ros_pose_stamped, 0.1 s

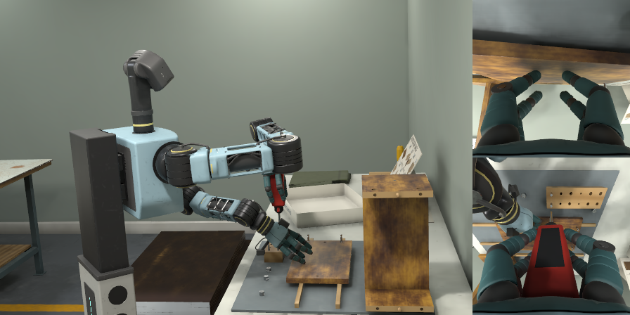R 448 -93 227, 14 -11 -98, 62 79 0, 35, tips 19 -27 129, 19 24 129, -19 25 130, -19 -25 130. L 461 -209 66, 66 -42 -62, 54 84 -1, 30, tips 19 23 131, 19 -23 131, -19 -22 131, -19 22 131. Base. Camera -614 -1853 770, 45 87 -20, 88 -47 -6
right_pose: {position: {x: 0.4480, y: -0.0929, z: 0.2275}, orientation: {x: 0.326, y: 0.941, z: -0.030, w: 0.084}}
right_gripper: {position: 0.0347}
right_thumb: {thumb_x: 0.0186, thumb_y: -0.0265, thumb_z: 0.1289}
right_index: {index_x: 0.0186, index_y: 0.0244, index_z: 0.1295}
right_middle: {middle_x: -0.0186, middle_y: 0.0249, middle_z: 0.1300}
right_ring: {ring_x: -0.0186, ring_y: -0.0246, ring_z: 0.1297}
left_pose: {position: {x: 0.4608, y: -0.2095, z: 0.0661}, orientation: {x: 0.251, y: 0.865, z: -0.124, w: 0.417}}
left_gripper: {position: 0.0300}
left_thumb: {thumb_x: 0.0186, thumb_y: 0.0233, thumb_z: 0.1310}
left_index: {index_x: 0.0186, index_y: -0.0229, index_z: 0.1313}
left_middle: {middle_x: -0.0186, middle_y: -0.0224, middle_z: 0.1309}
left_ring: {ring_x: -0.0186, ring_y: 0.0225, ring_z: 0.1308}
base: {forward: 0.0000, left: 0.0000, turn_left: 0.000}

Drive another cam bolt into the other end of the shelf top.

right_pose: {position: {x: 0.4407, y: -0.0856, z: 0.2190}, orientation: {x: 0.326, y: 0.941, z: -0.031, w: 0.083}}
right_gripper: {position: 0.0198}
right_thumb: {thumb_x: 0.0186, thumb_y: 0.0043, thumb_z: 0.1151}
right_index: {index_x: 0.0186, index_y: -0.0199, index_z: 0.1014}
right_middle: {middle_x: -0.0186, middle_y: -0.0199, middle_z: 0.1020}
right_ring: {ring_x: -0.0176, ring_y: 0.0203, ring_z: 0.1017}
left_pose: {position: {x: 0.4628, y: -0.2083, z: 0.0566}, orientation: {x: 0.252, y: 0.866, z: -0.121, w: 0.414}}
left_gripper: {position: 0.0155}
left_thumb: {thumb_x: 0.0196, thumb_y: 0.0209, thumb_z: 0.1308}
left_index: {index_x: 0.0186, index_y: -0.0184, index_z: 0.1300}
left_ring: {ring_x: -0.0186, ring_y: 0.0224, ring_z: 0.1308}
base: {forward: 0.0000, left: -0.0001, turn_left: 0.000}
